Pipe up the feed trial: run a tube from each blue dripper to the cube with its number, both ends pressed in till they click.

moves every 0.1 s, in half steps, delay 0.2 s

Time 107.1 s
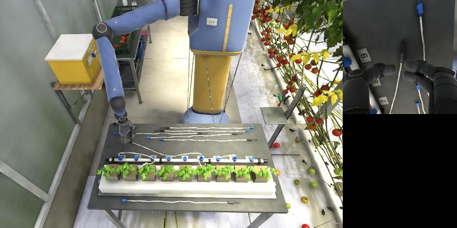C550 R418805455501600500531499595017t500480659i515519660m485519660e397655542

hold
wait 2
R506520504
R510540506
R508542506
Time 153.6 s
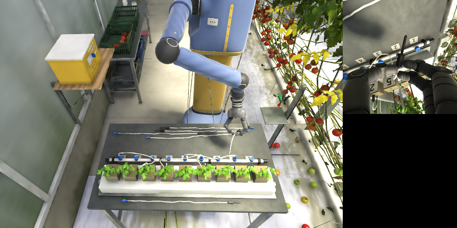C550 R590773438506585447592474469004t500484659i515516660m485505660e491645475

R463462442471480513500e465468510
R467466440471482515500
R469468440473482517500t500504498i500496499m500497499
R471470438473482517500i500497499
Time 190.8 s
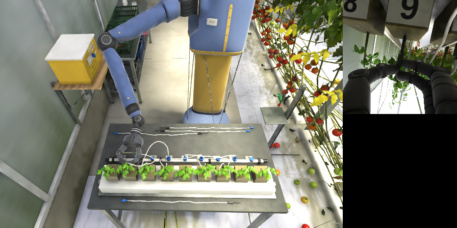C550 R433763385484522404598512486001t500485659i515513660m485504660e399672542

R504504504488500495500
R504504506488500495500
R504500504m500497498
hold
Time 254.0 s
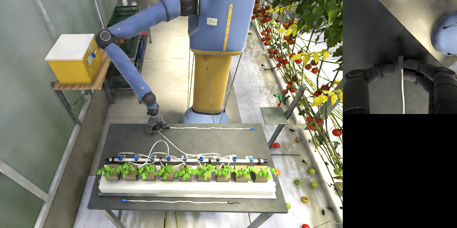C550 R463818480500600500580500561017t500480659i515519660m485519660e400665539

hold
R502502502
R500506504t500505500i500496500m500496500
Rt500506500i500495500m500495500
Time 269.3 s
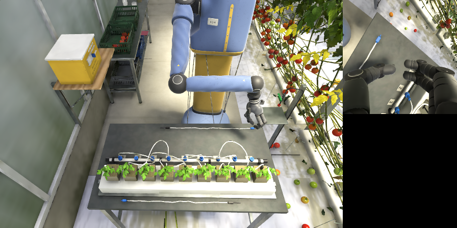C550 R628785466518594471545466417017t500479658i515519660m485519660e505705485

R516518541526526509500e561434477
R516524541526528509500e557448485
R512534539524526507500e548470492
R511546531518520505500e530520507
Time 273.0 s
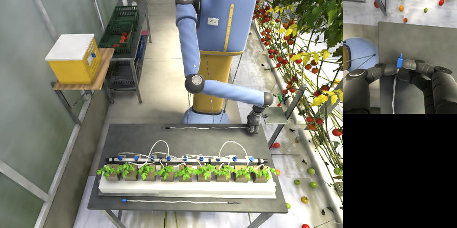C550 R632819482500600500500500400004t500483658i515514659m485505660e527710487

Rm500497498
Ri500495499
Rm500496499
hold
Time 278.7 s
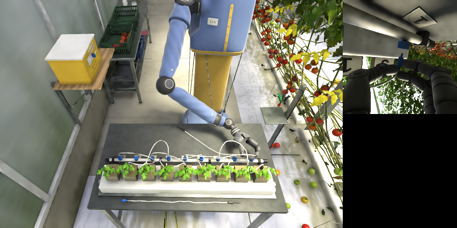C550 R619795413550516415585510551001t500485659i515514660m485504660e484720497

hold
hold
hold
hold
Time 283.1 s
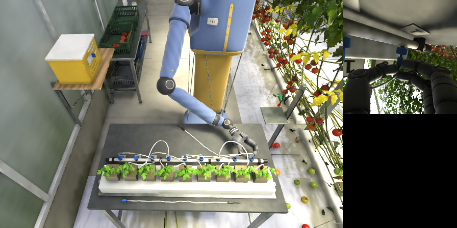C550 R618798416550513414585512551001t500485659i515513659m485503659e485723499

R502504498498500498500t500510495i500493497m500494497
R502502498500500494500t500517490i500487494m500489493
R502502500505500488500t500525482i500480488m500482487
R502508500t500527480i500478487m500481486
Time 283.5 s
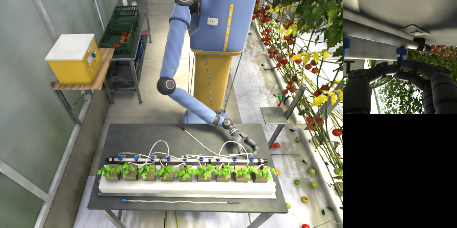C550 R618798416550513414585511551001t500485659i515513659m485503660e485723499

R502518500
R504528500
R504536498
R506532496m500481486
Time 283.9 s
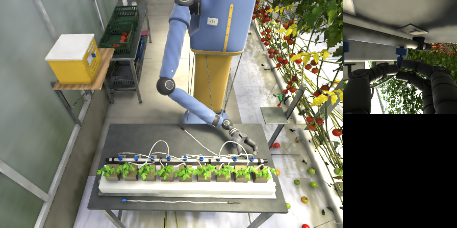C550 R618798416550512414586506551000t500486659i515513659m485501659e484725500

R504534498
R504536498
R504534500
R504522502e508506502
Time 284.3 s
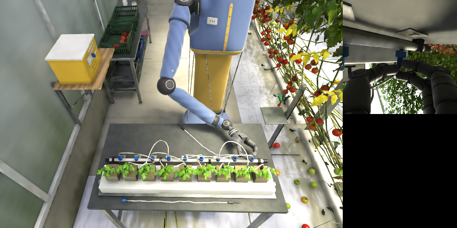C550 R618800415550512414586505551000t500486659i515513659m485501660e485726501

R504506502500500500500e502498498
R504504500
hold
hold
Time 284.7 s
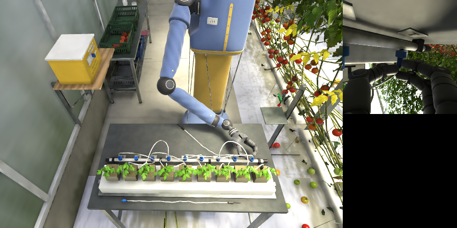C550 R618800415550513414586505551000t500486659i515513659m485501660e485725500

Rt500525481i500480488m500484487
Rt500513490i500490494m500497494
Rt500498497i500503499m500513499
Rt500491500i500509501m500520501
R504504502t500490500i500510502m500520501
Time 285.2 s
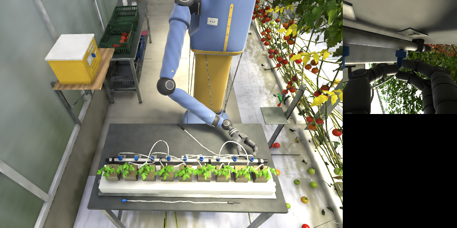C550 R618800415550513414586505551000t500486659i515513659m485501659e485725500

Rt500490502i500508502m500513502
Rt500496500i500503500m500505500
Rt500500501m500500501
R502496504t500502500i500499500m500499500
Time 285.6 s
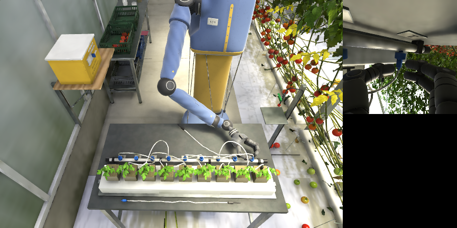C550 R618800415550512414586505551023t500476659i515522660m485522660e485725500

R500496504
R498494506
R495490512
R491490520
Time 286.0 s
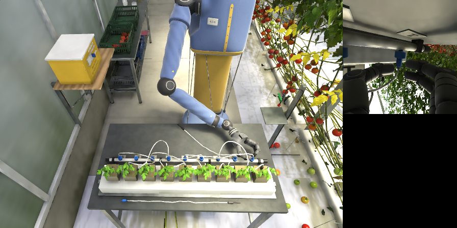C550 R618800416550512414586505551023t500477659i515522660m485522660e485725500

R485488523
R481486529
R472484535502500502500
R460482542504500506500i500499500m500499500
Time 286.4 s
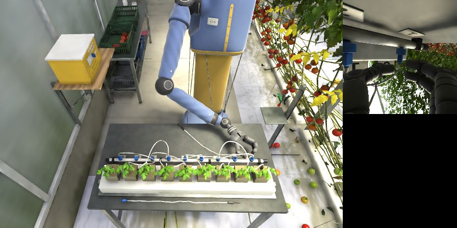C550 R615798419550512414586505551022t500477659i515521660m485522660e481724501

R445480549505498512500t500506497i500495498m500495498
R433480555509498520500t500501499i500499499m500498499
R427480552513496527500t500507497i500494498m500494498e395458527
R425482550514494531500t500500501i500500501m500499500e392450531
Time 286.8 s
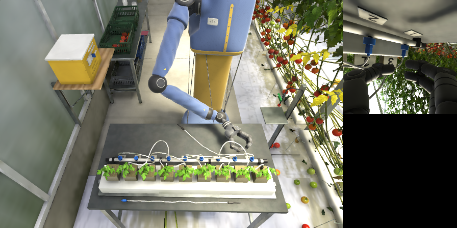C550 R606795428550518415585508552020t500478658i515520660m485521660e469720503

R422482548516492531500t500504499i500496499m500496499e403426517
R422484546516492531500t500498502i500502501m500502501e411410510
R420488544518490531500i500502501e419406510
R420488542518490531500e423400512
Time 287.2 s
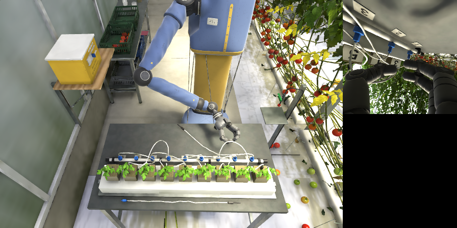C550 R588791440547537420580521556013t500482657i515517659m485517659e447708508

R418488540518490531500e431402515
R416490540520488531500e439400515
R416494540521486529500t500499500e447400513
R416494538523486529500
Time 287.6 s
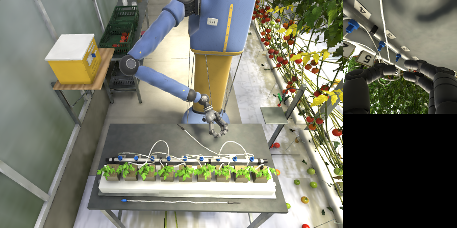C550 R570789449541556428570531565016t500480658i515519660m485519659e431688511

R416494538523486529500e459422520
R414492536523486529500e460444530
R414496538523486529500
R414496538523484527500
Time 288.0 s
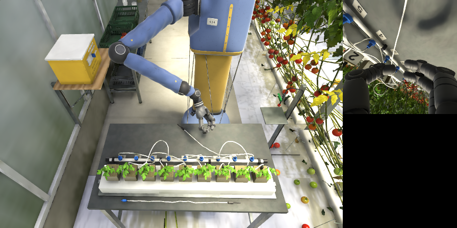C550 R550788458535573442555534576017t500480658i515519660m485519659e420670515

R416496538525482527500e486428505
R416496536525484525500
R416498536525484525500e483468519
R416500538525482525500e481482521
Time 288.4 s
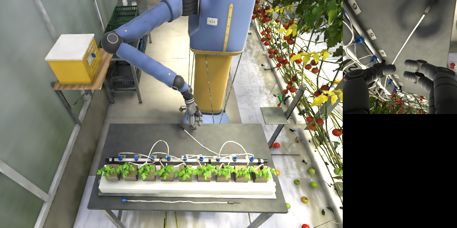C550 R531788467526587458538531587017t500479658i515519660m485519660e413657520

R414502538525482523500e489470513
R414504536525482521500e494462504
R416508536527480521500e492484508
R418516536525482519500
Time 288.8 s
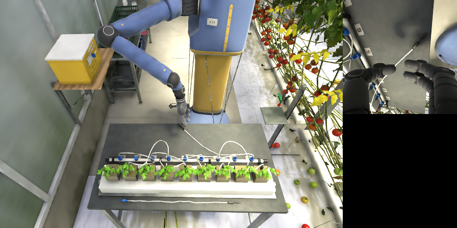C550 R512789476515596476521520596017t500479658i515519660m485519660e409650525

R420526536523486517500
R432536531517488513500e489524513
R455544520510492508500e494534510
R475548513e502530500
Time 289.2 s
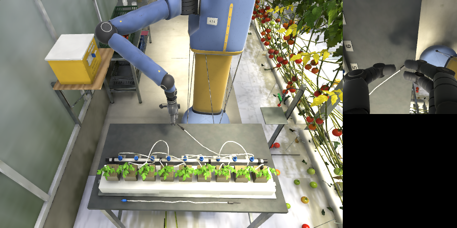C550 R493793484504600495506505600017t500479658i515519660m485519660e407648528

R492542506502500502500e502534500
R500530502e502536502
R502512502e500522504
Re498510506
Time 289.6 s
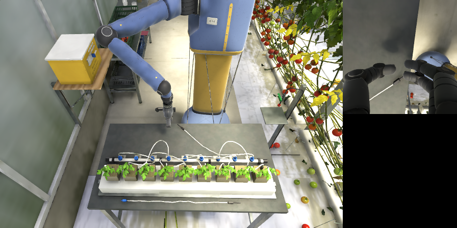C550 R486803487501600500502500600017t500479658i515519660m485519660e406655529

hold
hold
hold
hold
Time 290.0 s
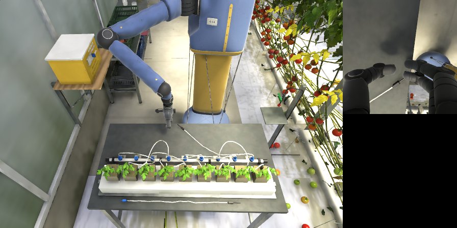C550 R486805487501600500503500600017t500479658i515519660m485519660e406658529

hold
R520496497500514500500
R538494494500528500500
R542492494500534502500
R538494496500536502500
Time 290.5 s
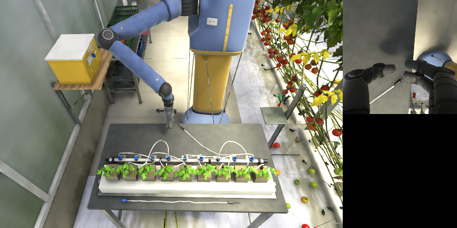C550 R489805487501600500510500599017t500479658i515519660m485519660e407658528

R536494496500538500500e513506483
R534494496500538500500
R534494496500536500500
R534496496500536500500
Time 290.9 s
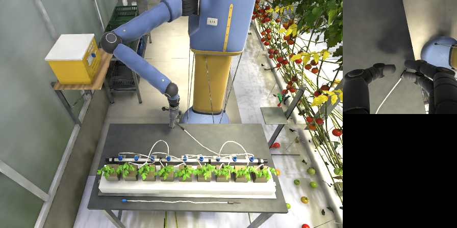C550 R497804485500600500538500593017t500479658i515519660m485519660e411660523

R536494494500536500500
R536496496500536500500
R538498496500534500500e519512481
R540498494498530500500e525510477
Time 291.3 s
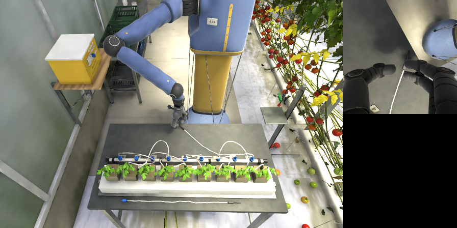C550 R504803484500600500562500578017t500479658i515519660m485519660e416663518

R538504492498520500500
R534508494
R520506499
hold
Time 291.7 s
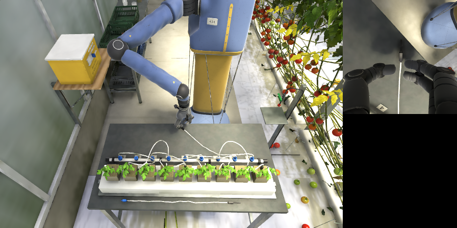C550 R512804482500600499576500565017t500479658i515519660m485519660e421666513

hold
hold
hold
hold
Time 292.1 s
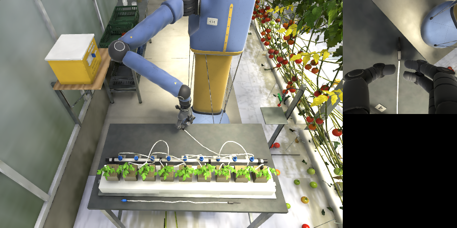C550 R514805482500600499576500565017t500479658i515519660m485519660e423667512

hold
R500520500500498500500
R498542500500494500500
R498546502500494500500
R498536502500496500500
R500528502e506514498
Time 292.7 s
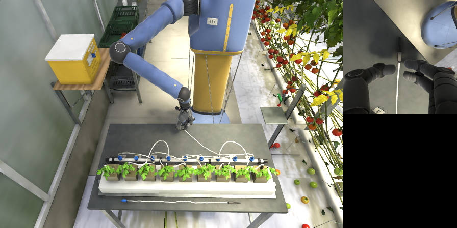C550 R513810482500600500574500567017t500479658i515519660m485519660e423670512

R500522502e506512498
R502518502
R502514502
hold
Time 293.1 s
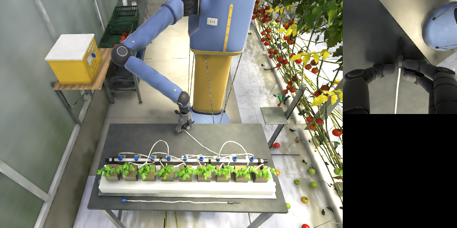C550 R513817482500600500573500568017t500479658i515519660m485519660e425674511

Rt500504501i500496501m500497501
Rt500505501m500496501
Ri500496501
Rt500504500i500495500m500495500
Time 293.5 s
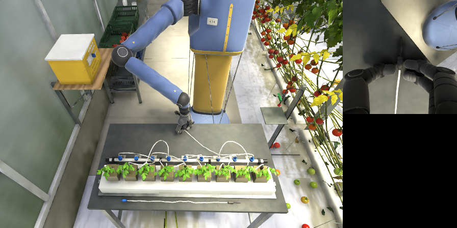C550 R513819482501600500573500568016t500480658i515518659m485519659e425675512

Rt500498500i500500501m500495500
Ri500501500m500495500
Rm500495500
Rm500495500
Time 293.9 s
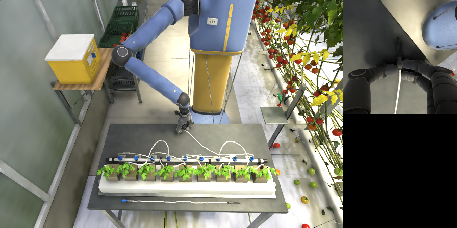C550 R513819482501600500573500568007t500484658i515514660m485513660e425675512

hold
R500502500500500502500m500496501
Rm500496501
Rm500496501
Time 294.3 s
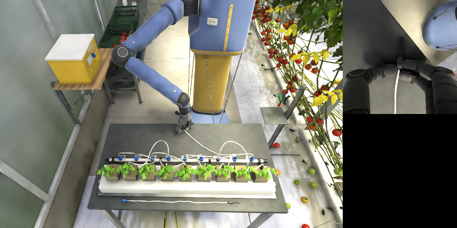C550 R513819482501600500573500568007t500482658i515515659m485509659e425675512

Rt500501501m500500501
Rt500503499i500499500m500499499
Rt500506498i500497499m500498498
Rt500507497i500495498m500496498
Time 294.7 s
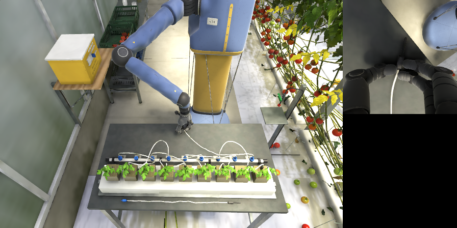C550 R513819482500600500573500568006t500482658i515516659m485506660e425675511

R502502502
hold
hold
R502488502
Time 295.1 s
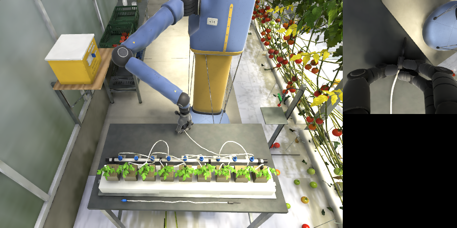C550 R513819482500600500573500568004t500484657i515515659m485506659e425675511

R504472500
R510456496t500504499i500495499
R518446495498500500500t500502499i500497499m500498499
R531438487496502500500i500497499e505468488
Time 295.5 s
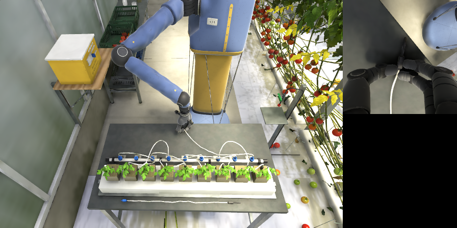C550 R513816481500600500573500568004t500484657i515516659m485506659e425674511

R545432480492504500500t500502499i500497499e513466481
R560430471484506497500t500503499m500498499e515470481
R570434465478508495500e519480481
R572440462474510495500e523488479
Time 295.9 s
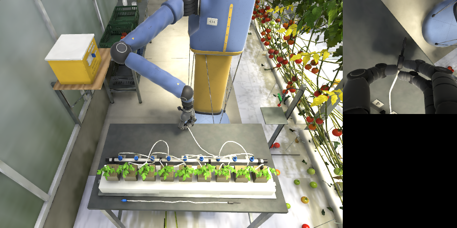C550 R519803478501600496574502567004t500484658i515515660m485506660e426667508

R576446460474510495500e529490473
R580450458474508493500e535492472
R580454454474508493500e537500472
R579456450472510491500e539502474
